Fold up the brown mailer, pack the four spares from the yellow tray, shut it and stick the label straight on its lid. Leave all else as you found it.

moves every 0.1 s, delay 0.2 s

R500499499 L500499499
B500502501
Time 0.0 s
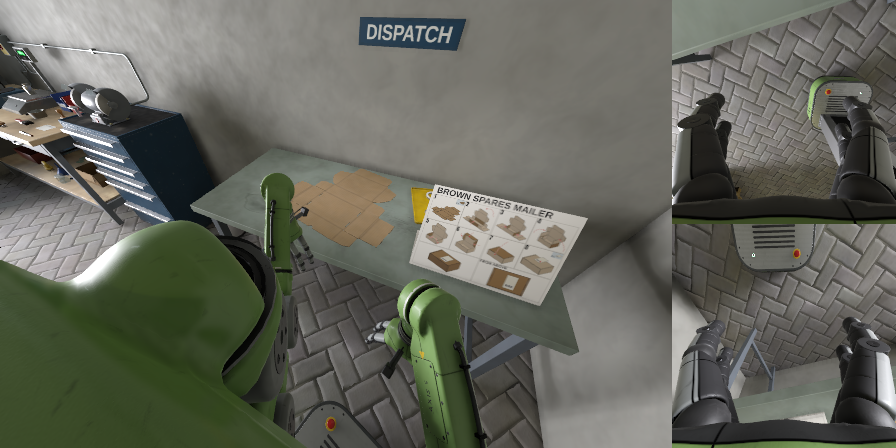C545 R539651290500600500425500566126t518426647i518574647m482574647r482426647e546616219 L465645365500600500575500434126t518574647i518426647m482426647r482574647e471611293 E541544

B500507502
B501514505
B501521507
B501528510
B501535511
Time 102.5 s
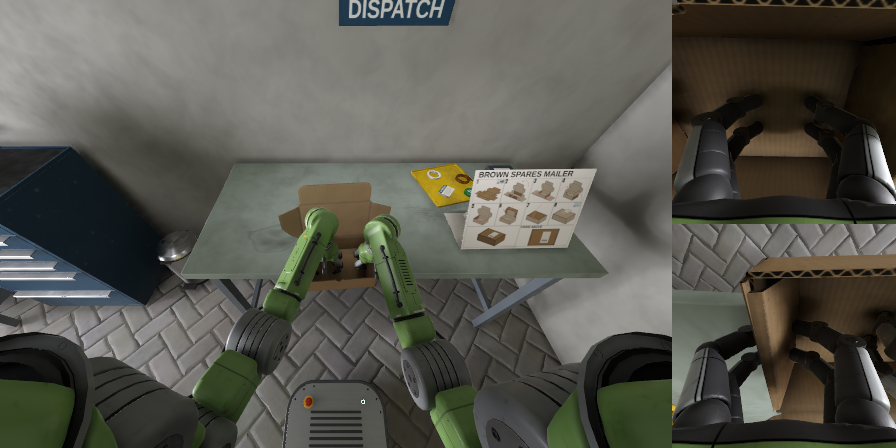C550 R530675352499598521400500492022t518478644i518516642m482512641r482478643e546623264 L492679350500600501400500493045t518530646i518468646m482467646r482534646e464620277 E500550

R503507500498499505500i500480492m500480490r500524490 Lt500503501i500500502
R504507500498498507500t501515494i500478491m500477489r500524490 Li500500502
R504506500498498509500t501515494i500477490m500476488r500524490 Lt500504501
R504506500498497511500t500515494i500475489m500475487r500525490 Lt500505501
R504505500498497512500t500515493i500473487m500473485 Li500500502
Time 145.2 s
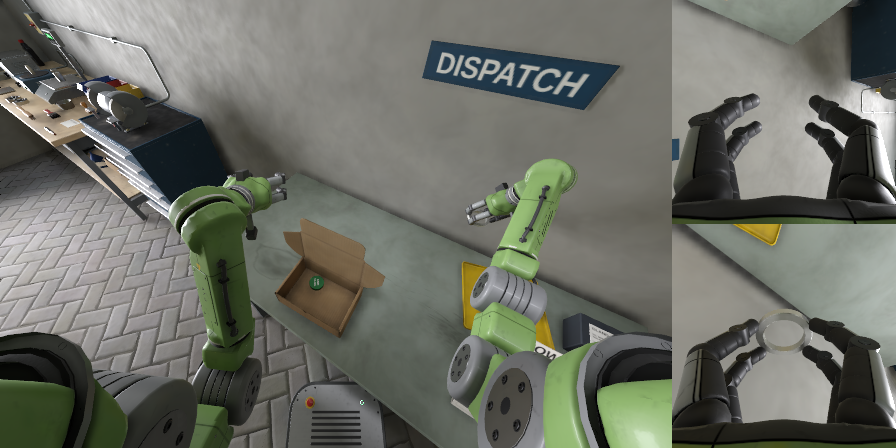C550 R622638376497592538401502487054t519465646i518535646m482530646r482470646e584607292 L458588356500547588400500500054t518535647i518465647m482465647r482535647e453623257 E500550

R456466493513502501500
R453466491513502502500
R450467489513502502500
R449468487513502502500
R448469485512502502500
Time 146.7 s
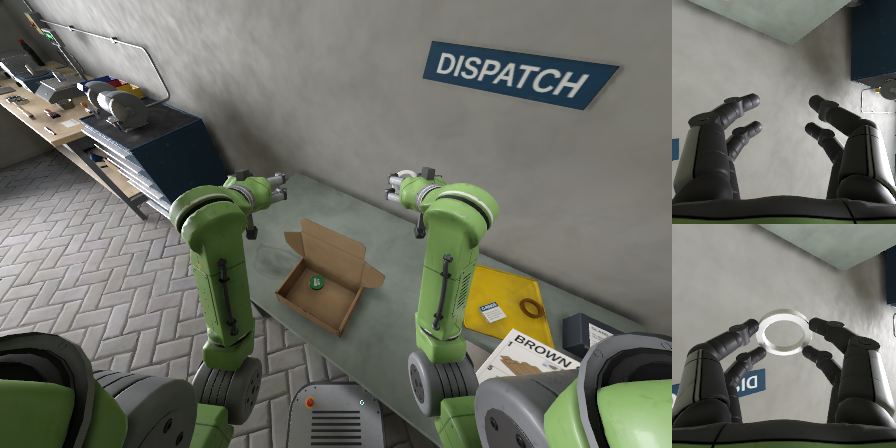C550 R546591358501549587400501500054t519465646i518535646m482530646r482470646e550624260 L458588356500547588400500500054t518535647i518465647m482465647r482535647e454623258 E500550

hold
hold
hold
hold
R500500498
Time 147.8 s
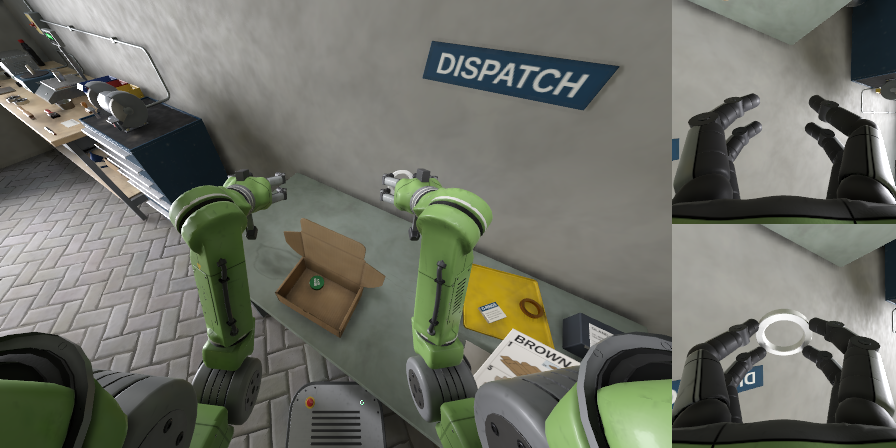C550 R543589356500547588400500500054t519465646i518535646m482530646r482470646e549624259 L458588356500547588400500500054t518535647i518465647m482465647r482535647e454623258 E500550

R473541447487508504500i501482496m501491498r501510499
R473544452486508504500
R474545458486508503500
R475546463486508503500
R475547468486508504500
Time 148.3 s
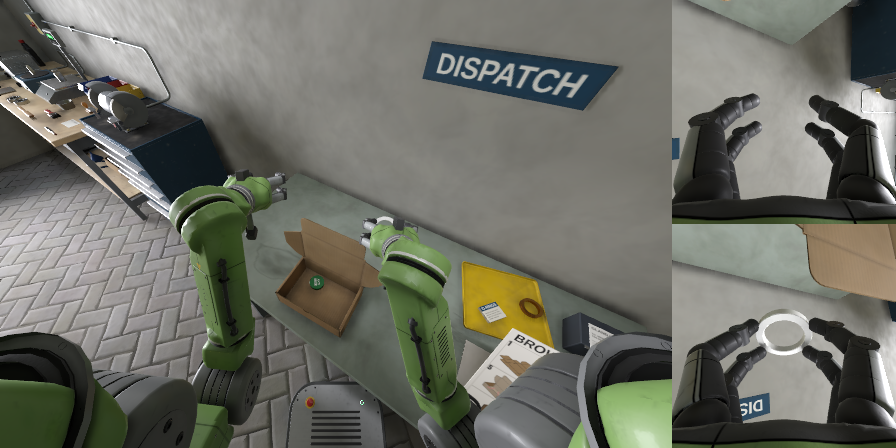C550 R531609332508564577401496513054t519465646i518535646m482530646r482470646e553626240 L458588357500547588400500500054t518535647i518465647m482465647r482535647e454623258 E500550

R473550480485509504500
R471553494484509504500
R467555507483510504500
R464556516483510505500
R464557521483510505500
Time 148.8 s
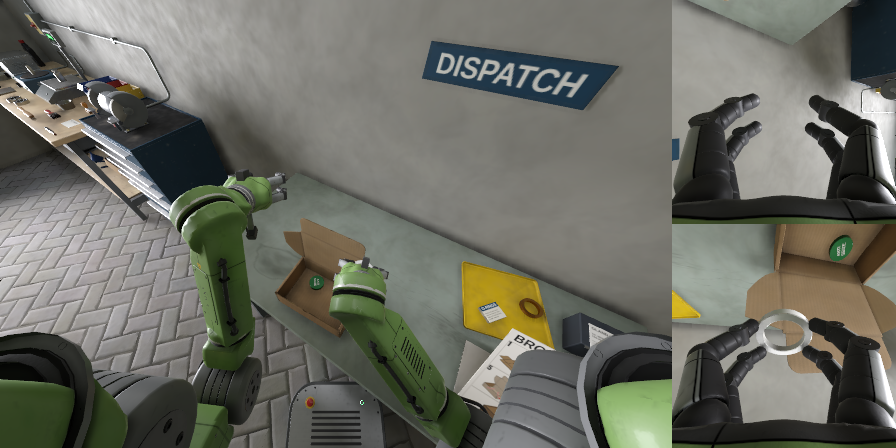C550 R517635319514581557405495530054t519465646i518535646m482530646r482470647e556624238 L458588357500547588400500500054t518535647i518465647m482465647r482535647e453623258 E500550

R467557521483509505500
R477557517485507506500
R488557513487505506500
R499558510489502506500
R505557509491500506500
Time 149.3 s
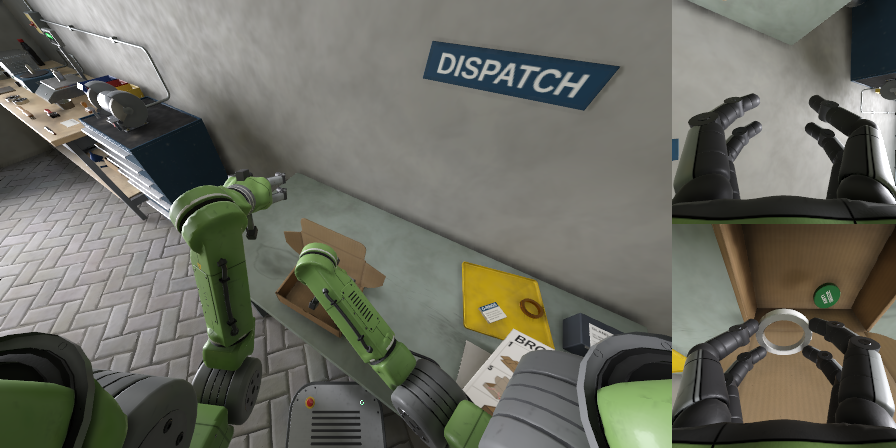C550 R501666327515595527412500547054t519465646i518535646m482530646r482470647e541624254 L458589356500547588400500500054t518535647i518465647m482465647r482535647e454623258 E500550

R506550508493500506500
R506541508494500505500
R504530506496499504500
R503520503497499503500t499508498i501486497m501493498r501507498
R501510501t500503500i500495500m500498500r500503500
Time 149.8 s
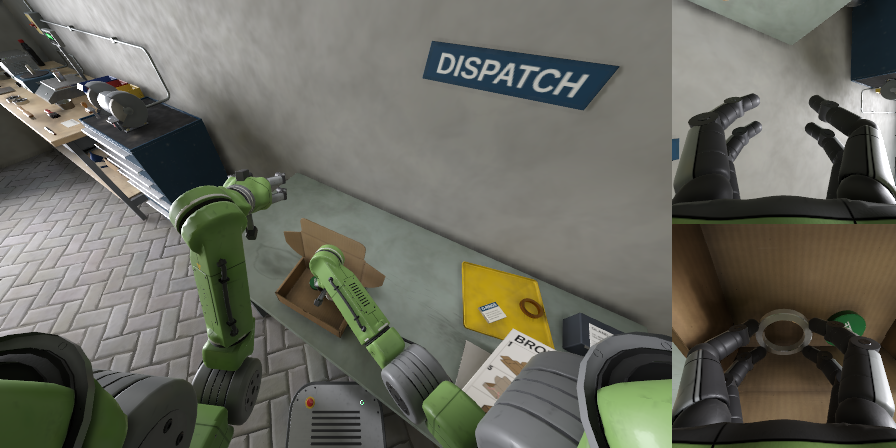C550 R501693332507599510413501549054t519465646i518535646m482530646r482470647e539629261 L458588356500547588400500500054t518535647i518465647m482465647r482535647e454623258 E500550

Rt500499500i500501500m500501500r500499500
Ri500502500m500502500
Rt500498500i500503500m500503500r500498500
Rt500497500i500503500m500504501r500497501
Rt500494500i500506500m500509501r500491501
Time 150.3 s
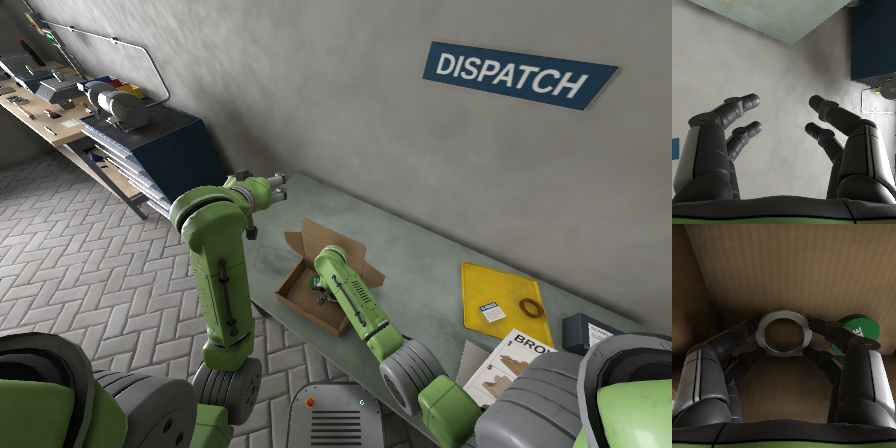C550 R502698334504600508412500548056t519464646i518536646m482531646r482469646e539630263 L458588357500547588400500500054t518535647i518465647m482465647r482535647e454623258 E500550

Rt500493500i500508500m500512501r500487501
Rt500496500m500512500r500488500
Rt500499500i500507501m500505500r500495500
Rt500501500i500506501m500501500
Rm500498500r500502500
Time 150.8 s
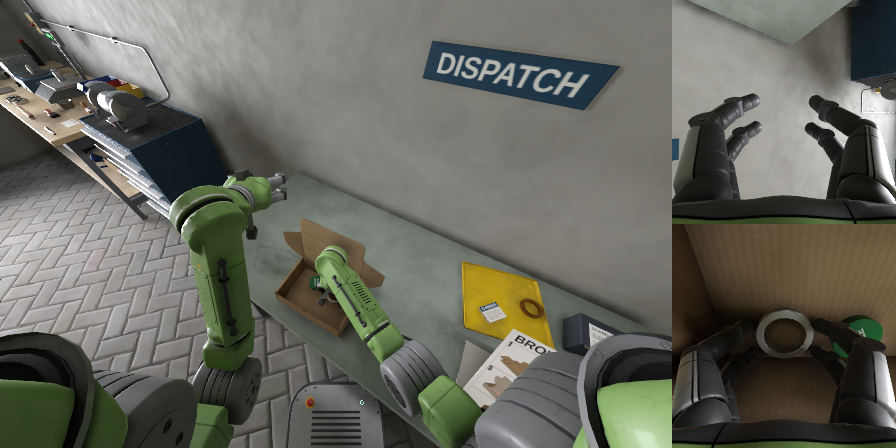C550 R502698333504600508412500548067t519457646i518540646m482540646r482460647e539630262 L458589356500547588400500500054t518535647i518465647m482465647r482535647e454623258 E500550

R500496498501500499500i500505501
R498473494504500497500
R495447490509500495500i500500501
R493433486512499494500i500496500
R493431483513498494500
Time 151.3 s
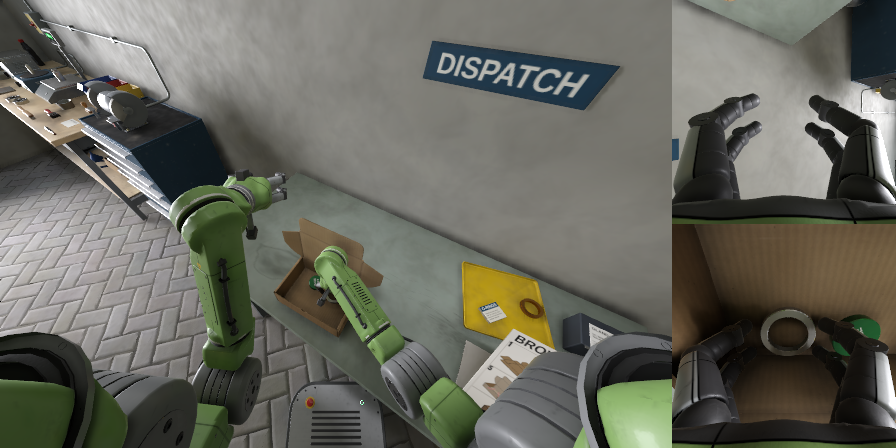C550 R501694332505599510412500548073t519458646i518546647m482543646r482457647e539629261 L458589356500547588400500500054t518535647i518465647m482465647r482535647e454623257 E500550

R493431480515495494500
R493431478517491494500
R493431477518489494500
R493432477518489495500i500499500
R496436481518490495500
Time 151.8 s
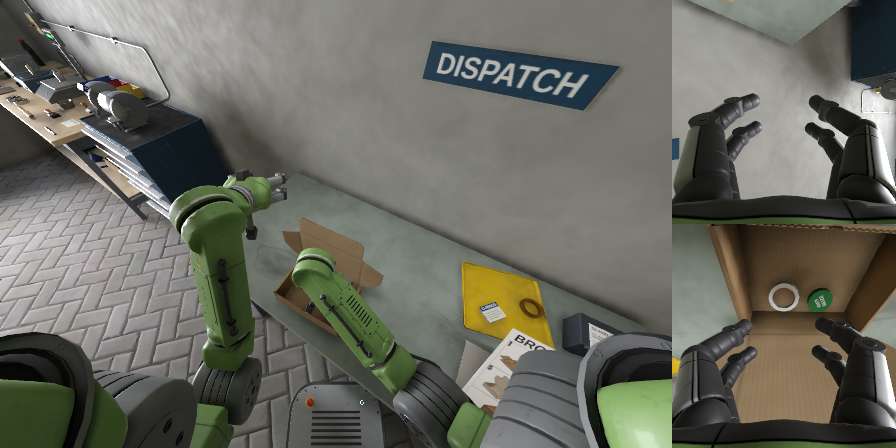C550 R498663326512594532410497543069t519458646i518543647m482543646r482457647e543623251 L458588356500547588400500500054t518535647i518465647m482465647r482535647e454623258 E500550

R502441488517491495500
R513447501515492496500
R524453515512493496500
R533457525511494496500
R537459529511494497500
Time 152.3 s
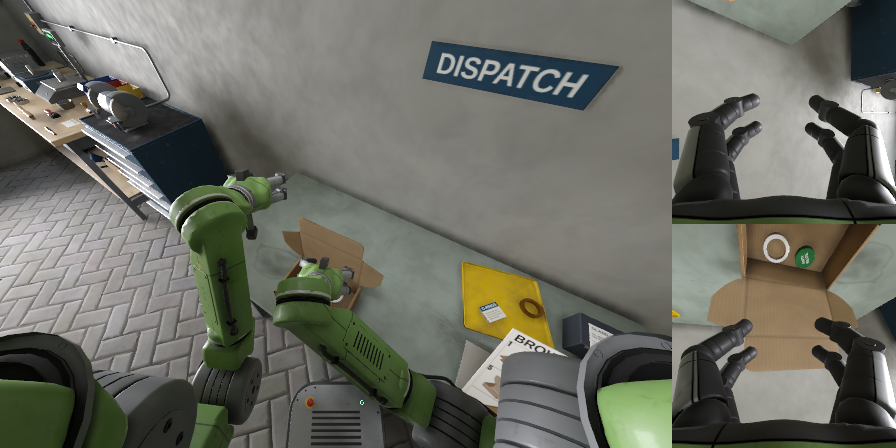C550 R498628319510576564403494523069t519458646i518542647m482543646r482457647e548619245 L458588357500547588400500500054t518535647i518465647m482465647r482535647e454623258 E500550

R542460532512494497500
R546460535512494497500
R549462538512494497500
R552463541512494497500
R556465545512494497500
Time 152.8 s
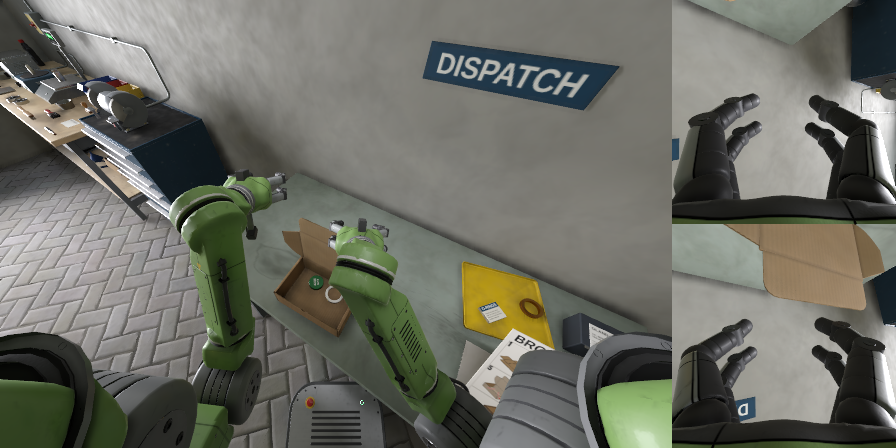C550 R517606335506562578401496510069t519458646i518542647m482543646r482457647e549621244 L458588356500547588400500500054t518535647i518465647m482465647r482535647e454623258 E500550

R556468544511495497500
R537480528508497498500
R515492510
hold
hold
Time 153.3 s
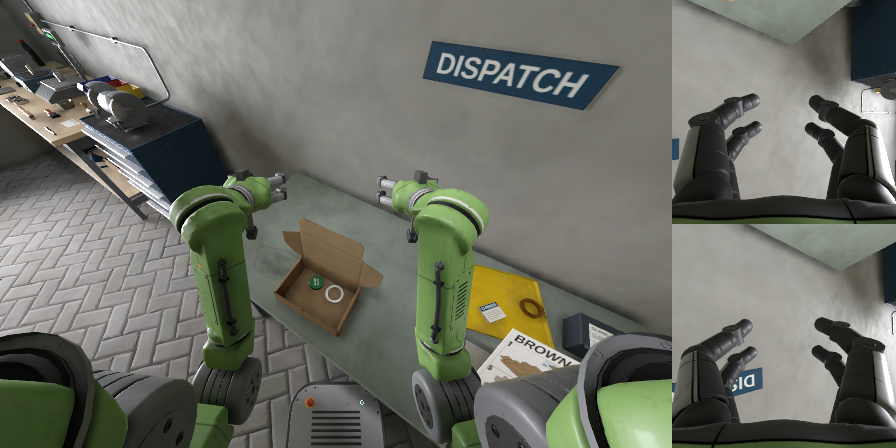C550 R543590356500548588400500500069t519458646i518542647m482542646r482458647e549620253 L458589356500547588400500500054t518535647i518465647m482465647r482535647e454623258 E500550

R499499498
hold
R500500501
hold
hold
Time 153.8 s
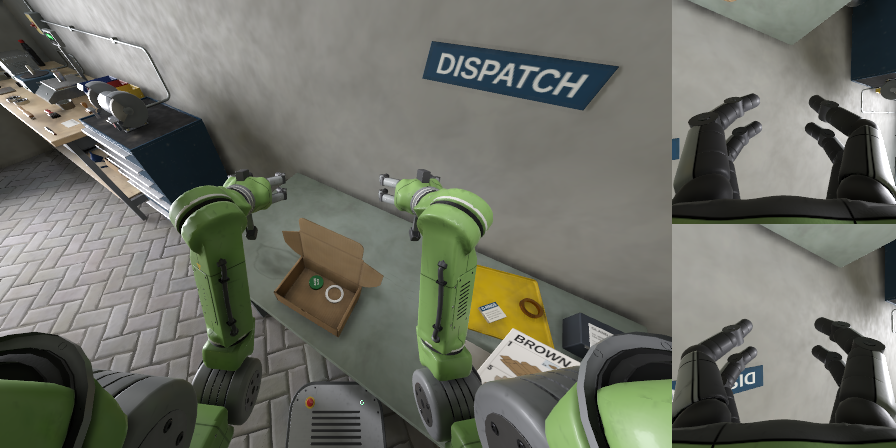C550 R543590356500547588400500500069t519458646i518542647m482542646r482458647e550620254 L458588356500547588400500500054t518535647i518465647m482465647r482535647e454623258 E500550

hold
R499499498
hold
B498496497
B493486487
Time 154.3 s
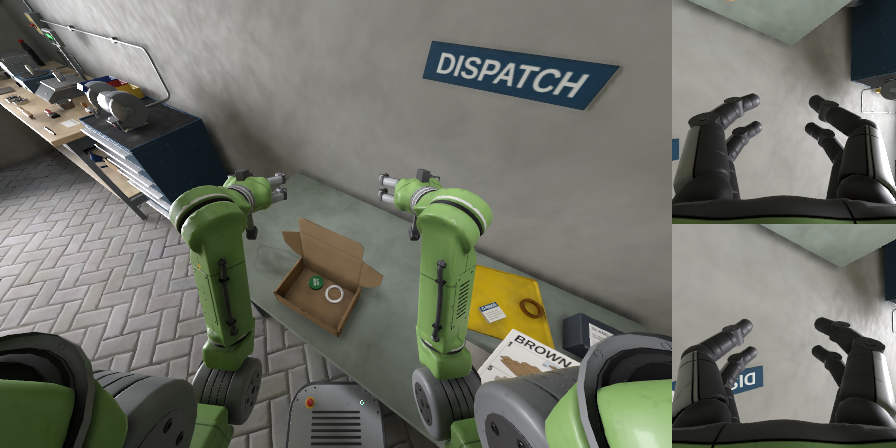C550 R543590357500547588400500500069t519458646i518542647m482542646r482458647e549620253 L458588356500547588400500500054t518535647i518465647m482465647r482535647e454623258 E500550

B485473474
B477461463
B472452456
B471450454
B473453456
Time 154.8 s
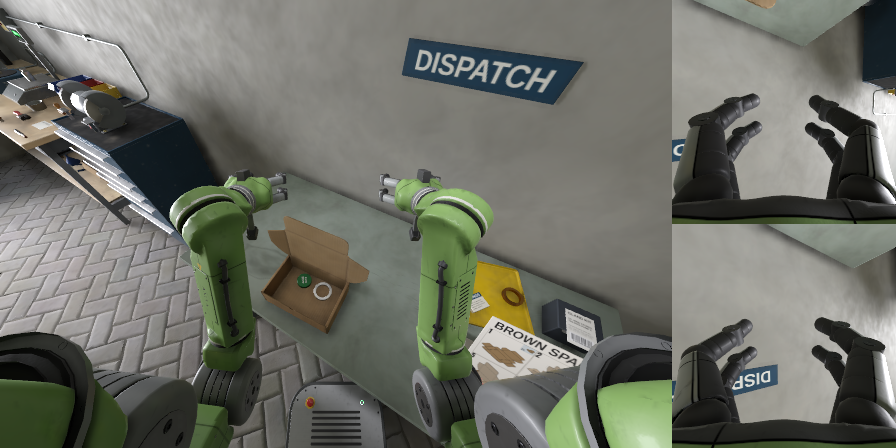C550 R544590356501547588400501500069t519458646i518542647m482542646r482458647e553620251 L459589355501547588400501500054t518535647i518465647m482465647r482535647e458622255 E500550

B478462464
B486475476
B494490489
hold
hold
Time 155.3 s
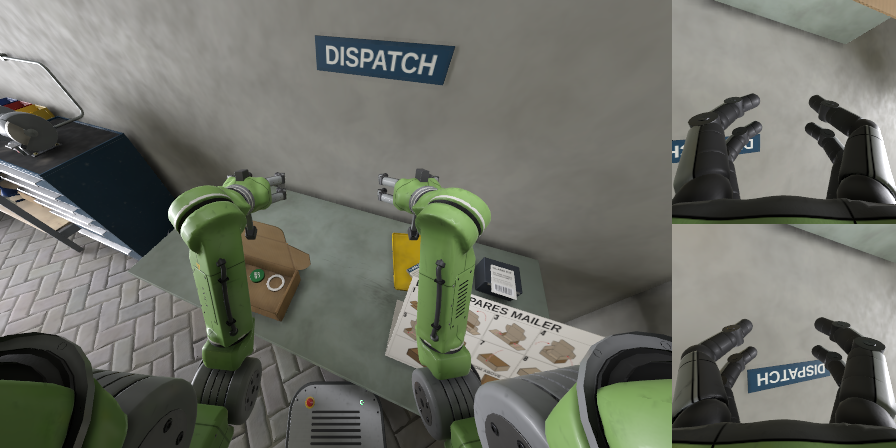C550 R542590357500546589400499500069t519458646i518542647m482542646r482457647e546620255 L457588357500547588400499500054t518535647i518465647m482465647r482535647e450623259 E500550

hold
hold
hold
hold
hold
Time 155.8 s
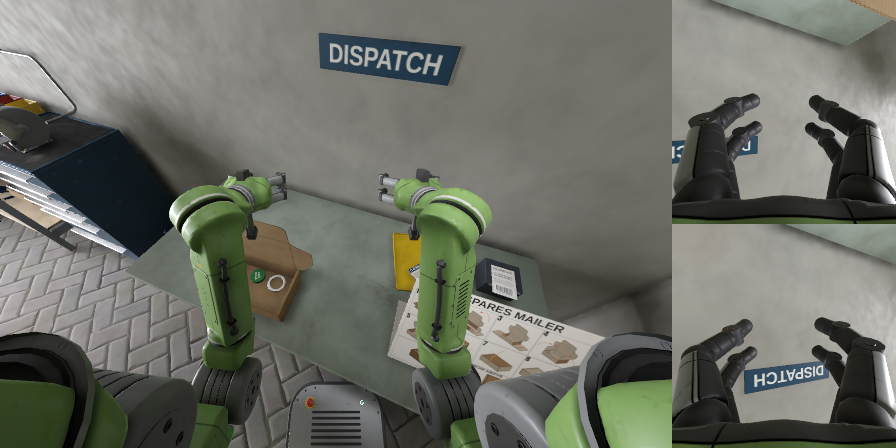C550 R543590357500547588400501500069t519458646i518542647m482542646r482458647e552620253 L458589356500547588400500500054t518535647i518465647m482465647r482535647e456622257 E500550

hold
hold
hold
R522514502492514509500t500496500i500504500m500504500r500496500
R546528504484528519500e502491519
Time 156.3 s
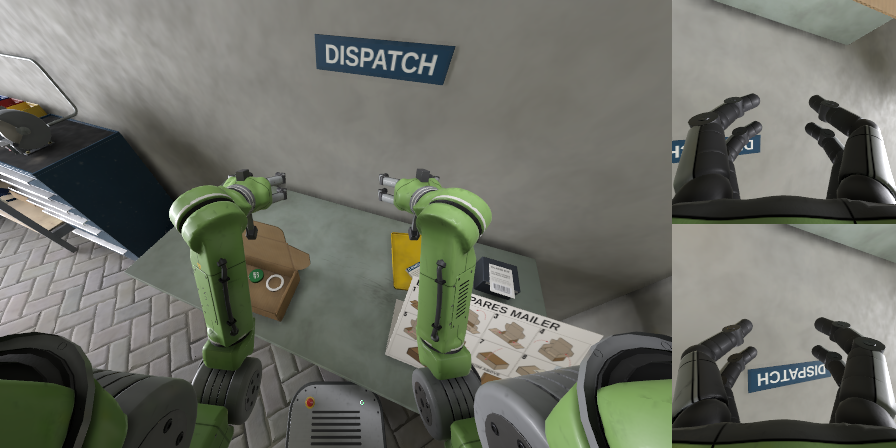C550 R543590357500547588400500500069t519458646i518542647m482542646r482458647e549620254 L458588356500547588400500500054t518535647i518465647m482465647r482535647e454623258 E500550

R557536505480535523500m500503500e504491531
R556537507479536523500e508488535 Le500501500
R554539508479536523500
R551539508479536523500
R550540507479536523500e520476535 Le500501500
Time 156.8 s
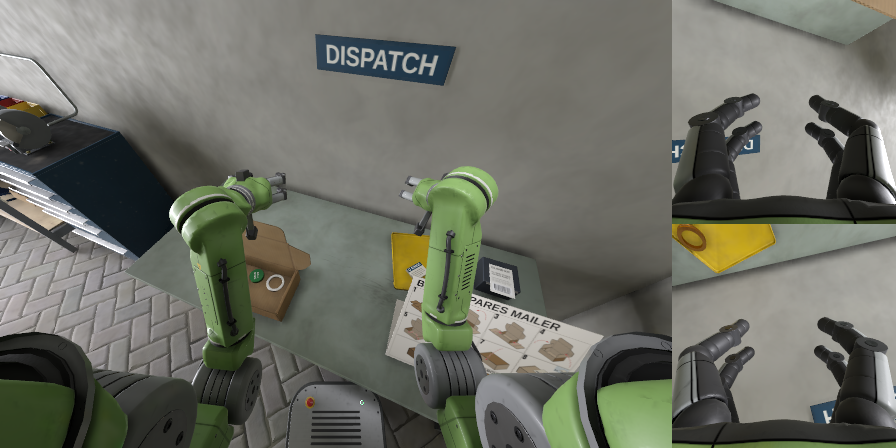C550 R563605359518571569414478546076t519454646i518546647m482546646r482454647e551617264 L458589357500547588400500500054t518535647i518465647m482465647r482535647e454623258 E500550

R549540506481535522500
R545544506484530519500
R539549505487523515500
R534553505491517511500
R531556505493513508500
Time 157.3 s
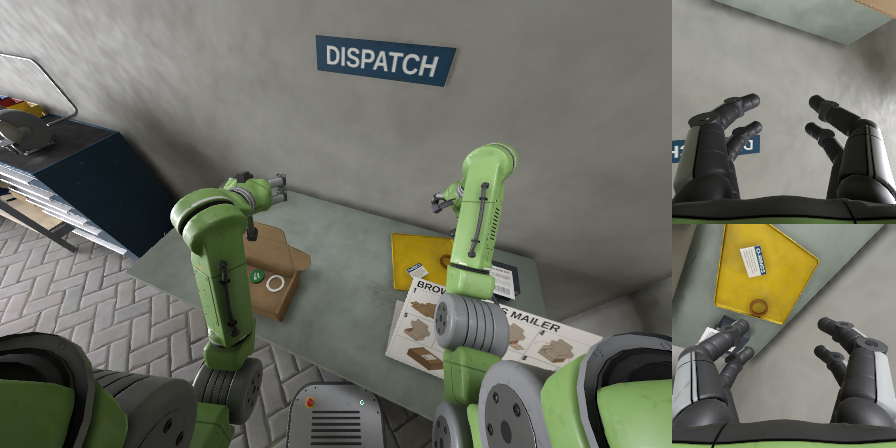C550 R589628362514595527468479592076t519454646i518546647m482546646r482454647e562605280 L458590356500547588400500500054t518535647i518465647m482465647r482535647e454624257 E500550

R529558505494511507500
R528559506495511506500
R527561506495511506500
R526562506495511506500
R523562506496510506500e524506523 Le500499501
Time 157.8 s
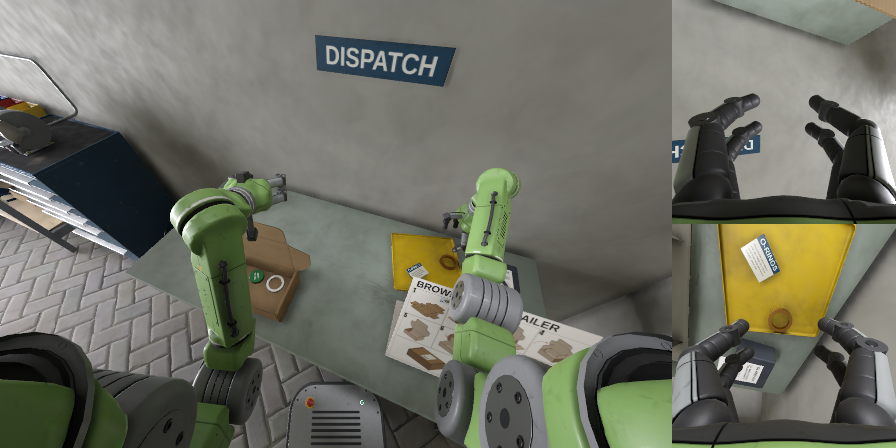C550 R604654364502599510493490599076t519454646i518546647m482546646r482454647e573607289 L458589356500547588400500500054t518535647i518465647m482465647r482535647e453624257 E500550

R520557506497509505500
R513537503498506503500
R505514502500503501500
R500504500
R498500499
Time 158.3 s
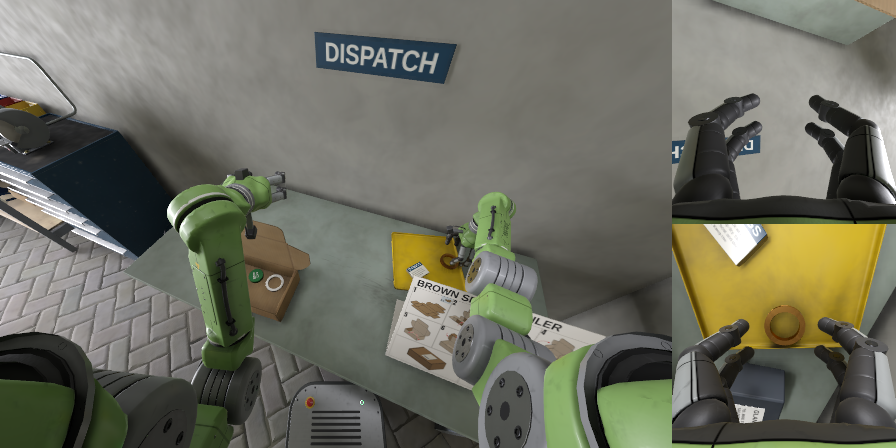C550 R616684367491600500513501599076t519454646i518546647m482546646r482454647e584605300 L458588356500547588400500500054t518535647i518465647m482465647r482535647e453622257 E500550

hold
hold
R499515500500499499500t500501500m500499500
R498530499500498499500i500499500r500501500
R498532498
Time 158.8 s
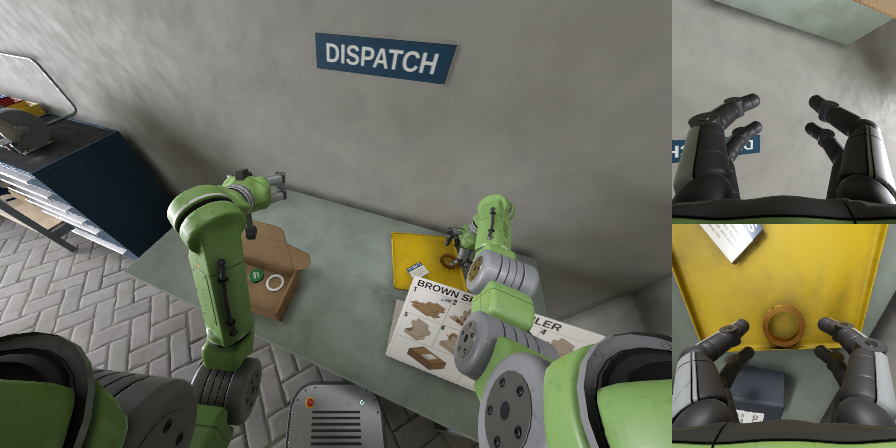C550 R617685367491600501514500599076t519454646i518546647m482546646r482454647e585606301 L458588356500547588400500500054t518535647i518465647m482465647r482535647e454622257 E500550

R499522499t500503500i500498500m500497500r500502500
R499510499t500508500i500492500m500492500r500508500
Rt500512500i500488500m500488500r500512500
R498501497t500512500i500488500m500488500
Rt500511500i500488500m500488500r500512500
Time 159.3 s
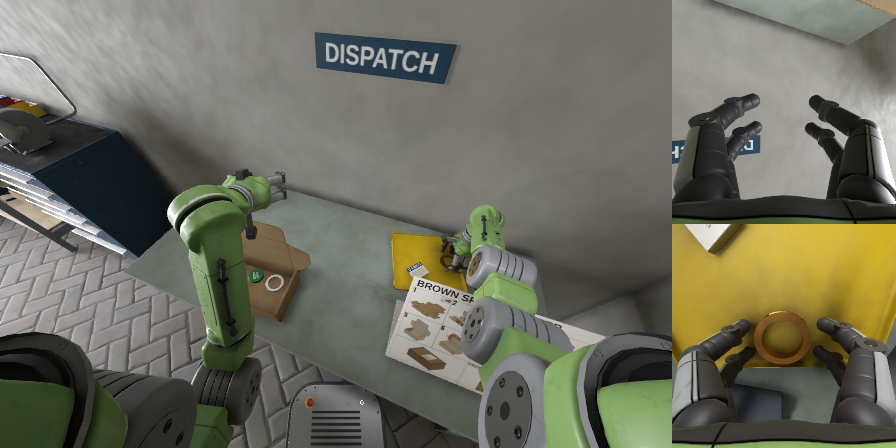C550 R617697367492600501512500599070t519457646i518544647m482543646r482455647e586606304 L458588356500547588400500500054t518535647i518465647m482465647r482535647e453622257 E500550

Rt500499500i500495500m500501500r500511500
Rt500503499i500494498m500494499r500506499
Rt500508498i500488497m500487498r500512498
Rt500514497i500483495m500481496r500517496
hold
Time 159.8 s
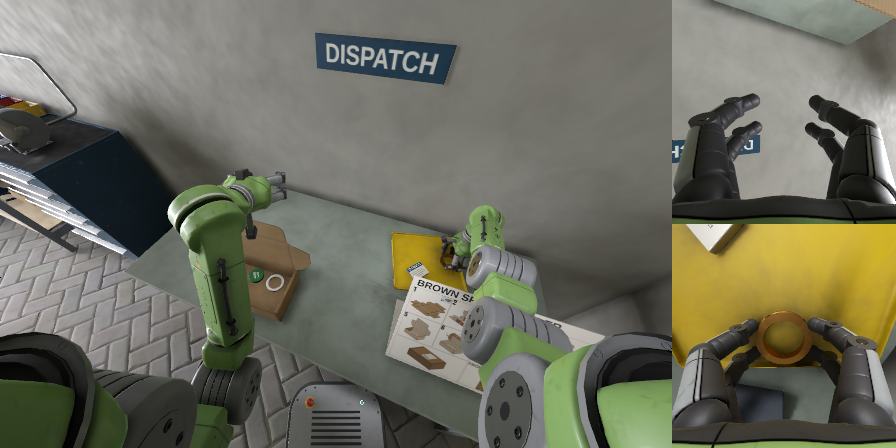C550 R617697367492600501512500599053t519465646i518534647m482536646r482463647e586606305 L458588356500547588400500500054t518535647i518465647m482465647r482535647e454622258 E500550

R499499498t499512498r500517497
R499487498i500484497m500483497
R498472499
R497458499502498499500
R493452497503495498500e488504484
R489446495504493496500
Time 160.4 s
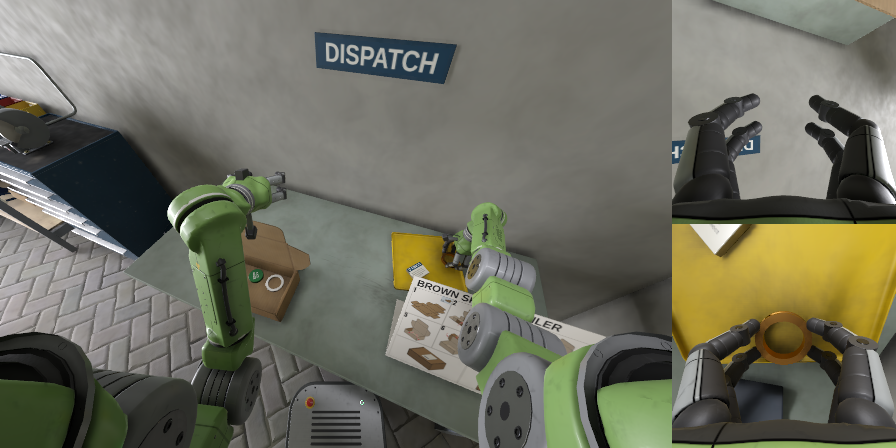C550 R617693367492600501512500599051t519466646i518533646m482535646r482464646e585607302 L458588356500547588400500500054t518535647i518465647m482465647r482535647e453622257 E500550

R486440495505491494500
R483437494505490494500
R482434494505490494500
R481434494505490494500
R480434494505490494500
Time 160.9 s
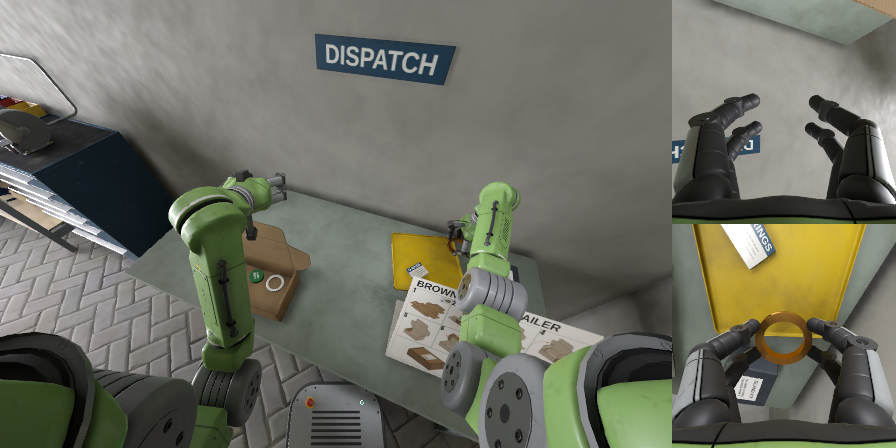C550 R612666366500600508499492600051t519466646i518533646m482535646r482464646e577609292 L458589356500547588400500500054t518535647i518465647m482465647r482535647e453623257 E500550

R478436494505490494500
R477438493505490494500
R476443493506489493500
R473448493507486491500
R465456493511480487500
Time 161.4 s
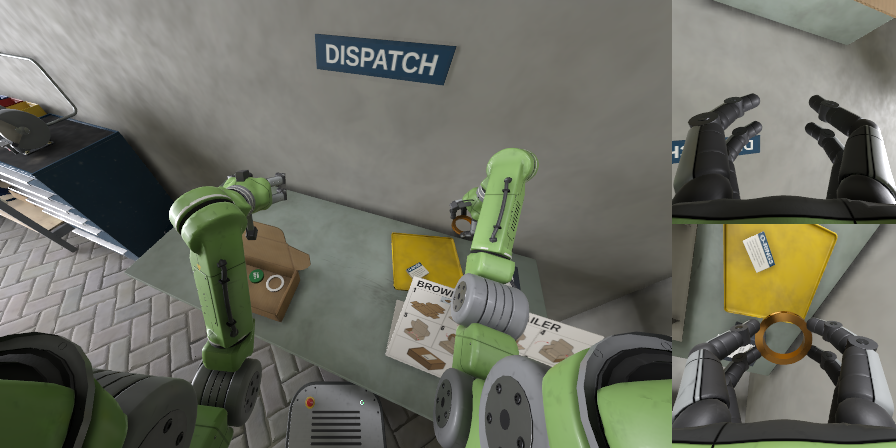C550 R602633363509598519480483596051t519466646i518533646m482535646r482464646e569601285 L458589356500547588400500500054t518535647i518465647m482465647r482535647e453623257 E500550

R459463492515474483500
R455468492517471481500
R453469492517470481500
R450470492516470481500
R449472493516471481500
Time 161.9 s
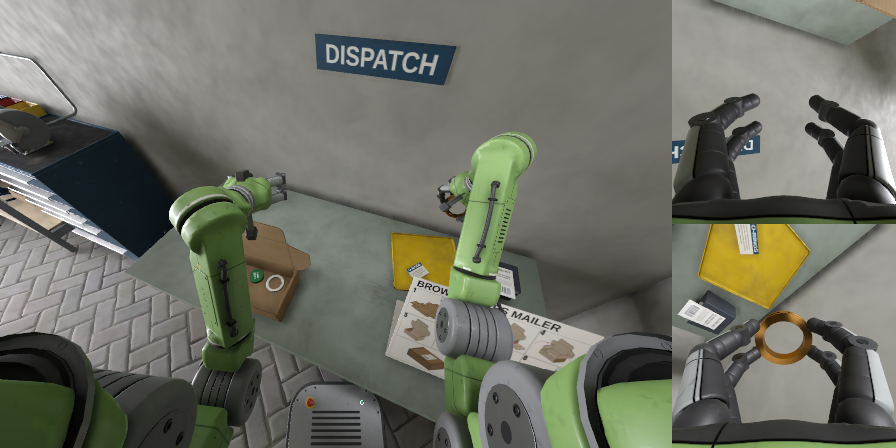C550 R587613361519589542446474580051t519466646i518533646m482535646r482464646e558606274 L458589356500547588400500500054t518535647i518465647m482465647r482535647e453622257 E500550

R448474493517471481500
R448475493517470481500
R446477493517470481500
R449480494516472482500
R467487495510482489500
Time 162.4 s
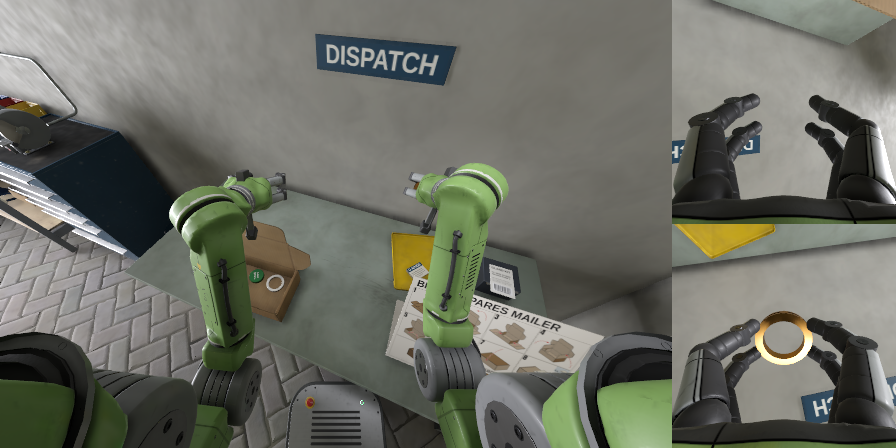C550 R558596359513561578405486527051t519466646i518533646m482535646r482464646e551619263 L458589356500547588400500500054t518535647i518465647m482465647r482535647e454623257 E500550

R488494498504493496500
R499499499
hold
hold
B500501495
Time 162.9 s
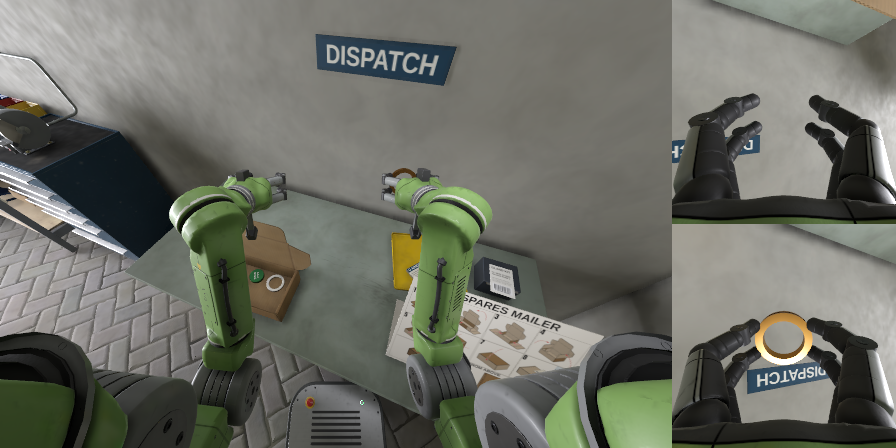C550 R544590358500547588400501500051t519466646i518533646m482535646r482464646e549624260 L458589356500547588400500500054t518535647i518465647m482465647r482535647e454623257 E500550

B500503486
B499506475
R499499499 B499508465
B499510455
B499513446
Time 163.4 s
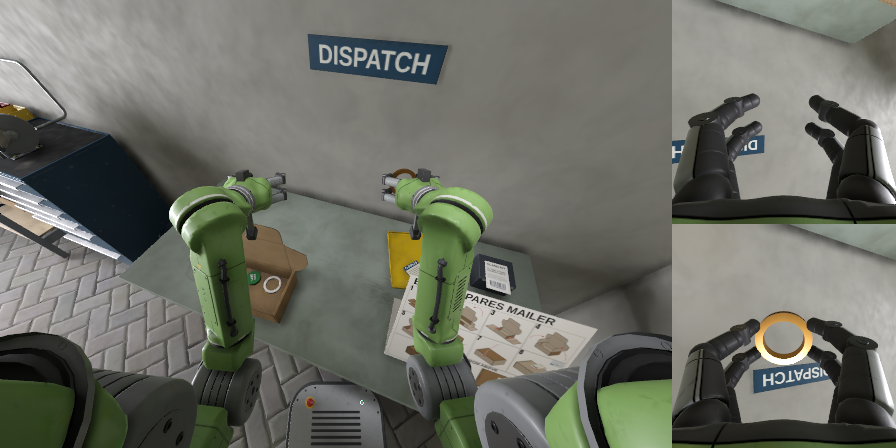C550 R544590357500547588400500500051t519466646i518533646m482535646r482464646e548624259 L458589356500547588400500500054t518535647i518465647m482465647r482535647e453623257 E500550

B499515439
B499516432
B500517426
B500518422
B499519418
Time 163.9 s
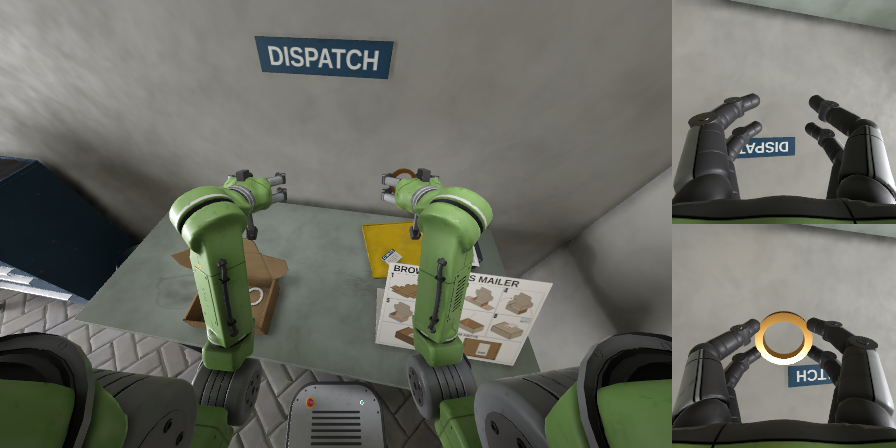C550 R544590358500547588400500500051t519466646i518533646m482535646r482464646e549624260 L458589356500547588400500500054t518535647i518465647m482465647r482535647e454623257 E500550

B499520416
B499520416
B500519418
B499519420
B499518423
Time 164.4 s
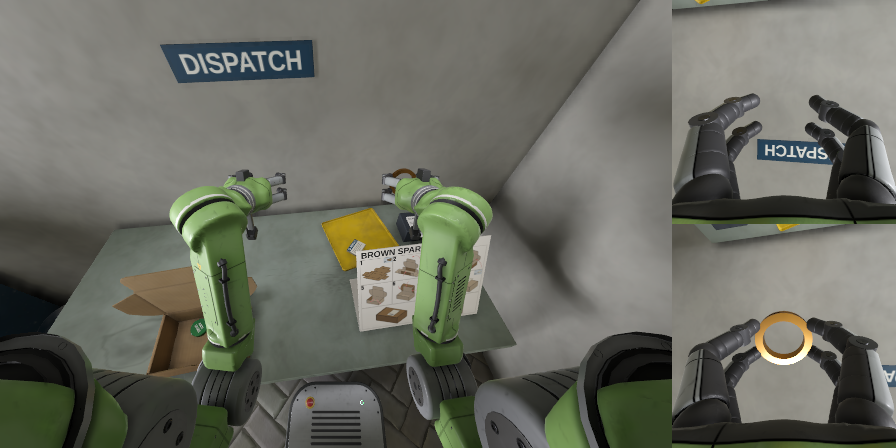C550 R544590358500547588400500500051t519466646i518533646m482535646r482464646e549624258 L458589356500547588400500500054t518535647i518465647m482465647r482535647e453623259 E500550

B499517427
B500515433
B500514441
B499512449
B499510458
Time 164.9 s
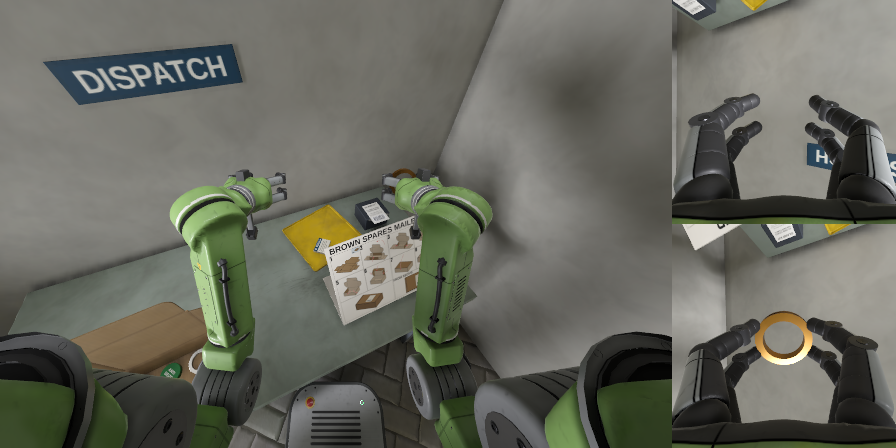C550 R544590358500547588400500500051t519466646i518533646m482535646r482464646e549624260 L458589356500547588400500500054t518535647i518465647m482465647r482535647e454623258 E500550

B499507468
B500505479
B500503489
hold
hold
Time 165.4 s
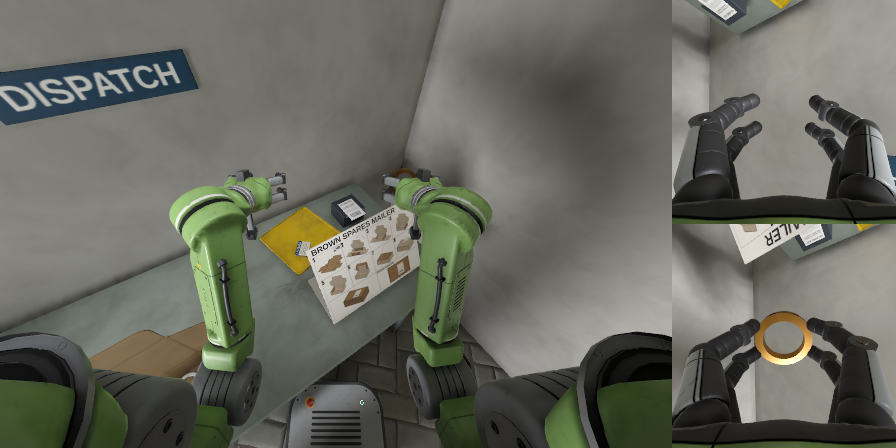C550 R544590358500547588400500500051t519466646i518533646m482535646r482464646e549624260 L458589356500547588400500500054t518535647i518465647m482465647r482535647e454623257 E500550

hold
hold
L502525506492501500500t500503500i500496500m500497500r500503500
L503552514484502501500t500507500i500492500m500492500r500507500
L504565518480502502500t500507500i500493500m500493500r500507500
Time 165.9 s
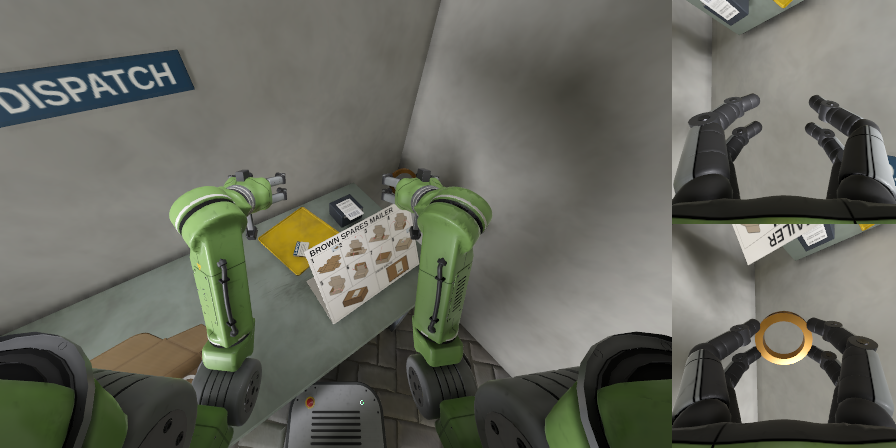C550 R544590357500547588400500500051t519466646i518533646m482535646r482464646e549624259 L458589356500547588400500500054t518535647i518465647m482465647r482535647e454623257 E500550

L504565518480502501500
L505564518481502501500
L504565517481502501500
L504564516480503501500
L504564517480502501500
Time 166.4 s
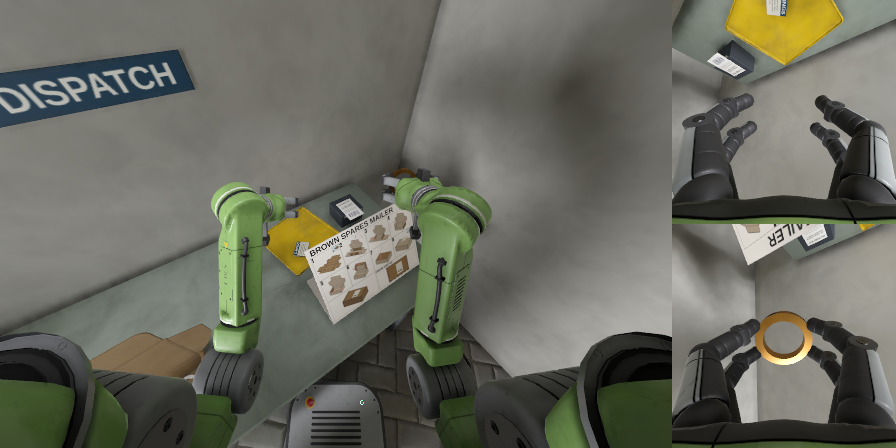C550 R544590358500547588400500500051t519466646i518533646m482535646r482464646e549624259 L460621365502573568400499504068t518542647i518458647m482458647r482542647e454623262 E500550

L504564518480502501500
L505565518481502501500
L505565518481502501500
L505564519481502501500
L504562518482502501500
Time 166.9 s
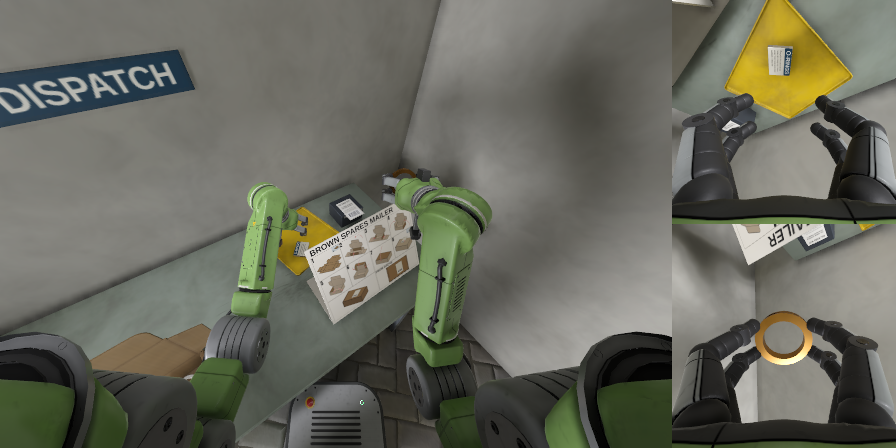C550 R544590357500547588400500500051t519466646i518533646m482535646r482464646e549624259 L462656374502593538400499508068t518542647i518458647m482458647r482542647e455621277 E500550

L504557516484502501500
L502537510489502501500
L501515504
hold
hold
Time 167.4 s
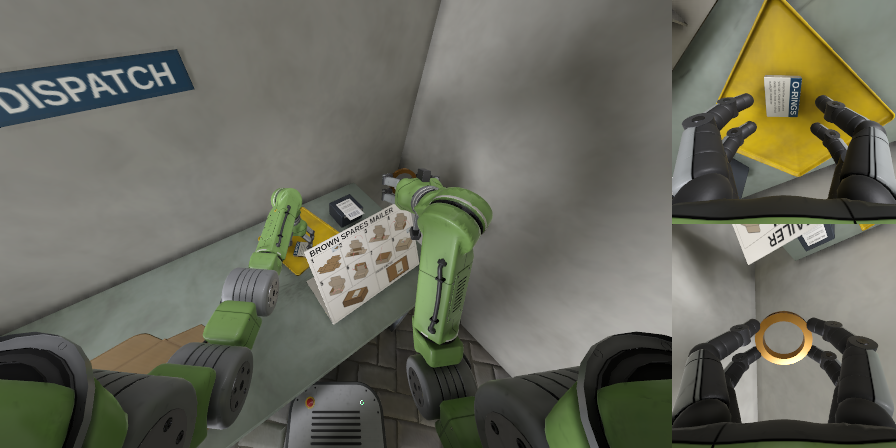C550 R544590357500547588400500500051t519466646i518533646m482535646r482464646e549624259 L464685381501600509401500512068t518542647i518458647m482458647r482542647e457615299 E500550

L500498499
L500499500500500500500
hold
hold
L501516502498500500500t500502500i500497500m500497500r500503500
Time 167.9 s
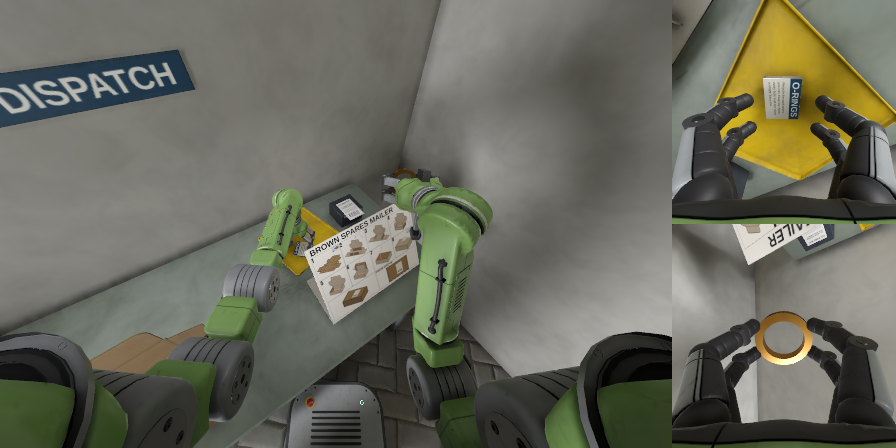C550 R544590357500547588400500500051t519466646i518533646m482535646r482464646e549624259 L464686382501600507401500513068t518542647i518458647m482458647r482542647e457614301 E500550

L502530504495500501500
L501530503495500501500i500498500m500498500r500502500
L501521501497500501500t500497500i500503500m500503500r500497500
L500512499t500491500i500509500m500509500r500491500
L500503498500500500500t500488500i500512500m500512500r500488500
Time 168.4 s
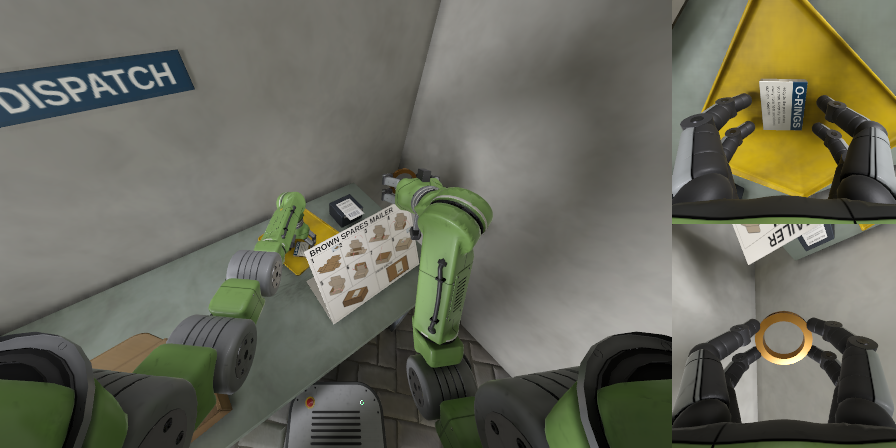C550 R544590357500547588400500500051t519466646i518533646m482535646r482464646e549624259 L465696383500600501401500513072t518544647i518456647m482456647r482544647e458611308 E500550

Lt500488500i500512500m500512500r500488500
Lt500495500i500511500m500511500r500489500
Lt500501500i500501500m500501500r500495500
Lt500497499i500504499m500504499
Lt500491498i500510498m500510498r500491498
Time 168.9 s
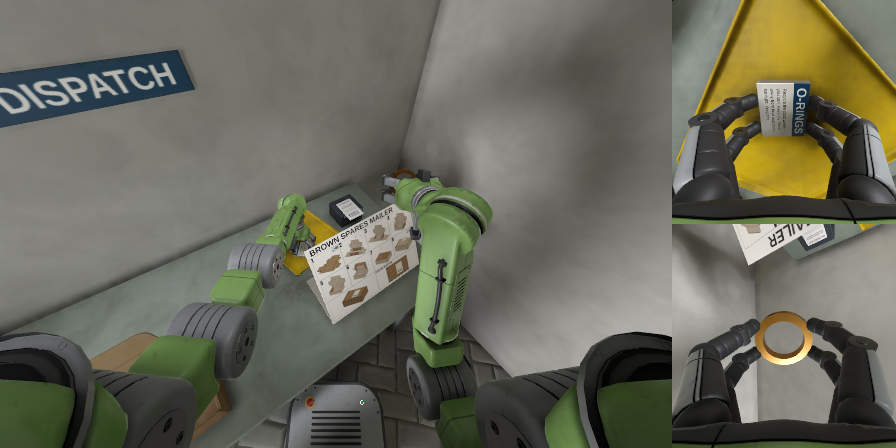C550 R544590357500547588400500500051t519466646i518533646m482535646r482464646e549624259 L465698384500600501401500512052t518533647i518465647m482466647r482534647e458609311 E500550

Lt500487497i500517496m500517496r500484496
Lt500487497i500518496m500518496r500483496
hold
hold
L499499497
Rt500512497i499484497m499483497r499516497 L499488497502500500500
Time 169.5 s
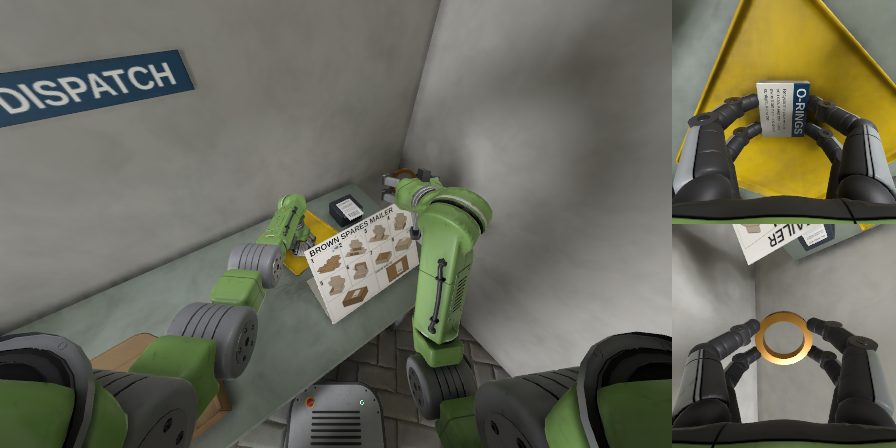C550 R544590357500547588400500500051t519466646i518533646m482535646r482464646e549624259 L465698384500600500401500512049t518531646i518466646m482467646r482532646e458609311 E500550

L500475498504500500500e498514480
L499464496507500499500
L499458493510499499500
L498452488513499499500
L498447485515499499500
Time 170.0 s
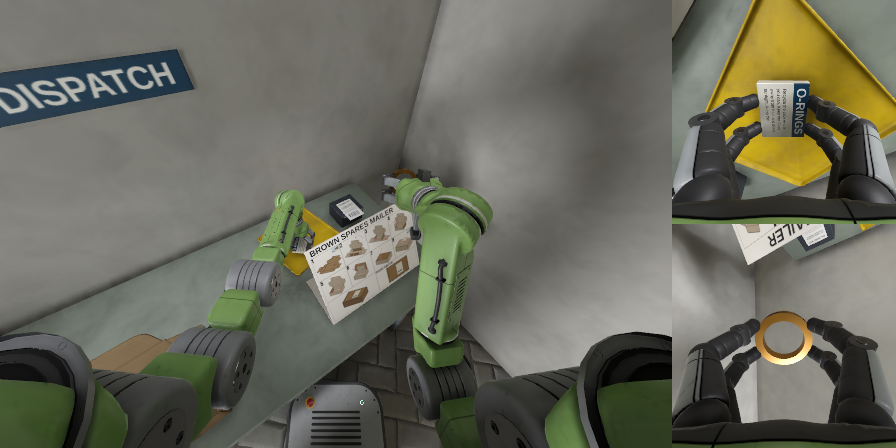C550 R544590357500547588400500500051t519467646i518533647m482535646r482464646e549624258 L465688382501600508401500512049t518531646i518466646m482467646r482532646e458614303 E500550

L496444482516498499500
L496442482516498499500
L496442481516498499500
L496441480516498499500
L496441480517498499500
